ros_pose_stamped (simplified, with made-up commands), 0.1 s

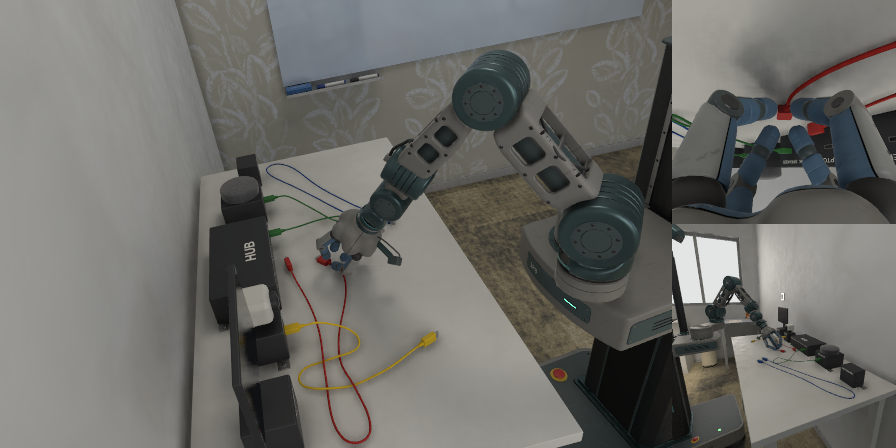R 510 -273 36, 38 -51 -77, 89 -3 45, 24, tips 0 -23 158, 23 0 158, 0 21 158, -20 0 157. Base. Camera 705 646 778, -18 -80 -57, -94 31 -13
pose: {position: {x: 0.5098, y: -0.2730, z: 0.0364}, orientation: {x: 0.715, y: 0.611, z: -0.024, w: 0.338}}
gripper: {position: 0.0244}
thumb: {thumb_x: 0.0000, thumb_y: -0.0228, thumb_z: 0.1580}
index: {index_x: 0.0226, index_y: 0.0000, index_z: 0.1580}
middle: {middle_x: 0.0000, middle_y: 0.0206, middle_z: 0.1575}
ring: {ring_x: -0.0200, ring_y: 0.0000, ring_z: 0.1573}
base: {forward: 0.0000, left: 0.0000, turn_left: 0.000}

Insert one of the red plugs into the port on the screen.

pose: {position: {x: 0.5139, y: -0.2857, z: 0.0507}, orientation: {x: 0.750, y: 0.556, z: -0.054, w: 0.355}}
gripper: {position: 0.0225}
thumb: {thumb_x: 0.0000, thumb_y: -0.0205, thumb_z: 0.1580}
index: {index_x: 0.0214, index_y: 0.0000, index_z: 0.1580}
middle: {middle_x: 0.0000, middle_y: 0.0214, middle_z: 0.1572}
ring: {ring_x: -0.0199, ring_y: 0.0000, ring_z: 0.1575}
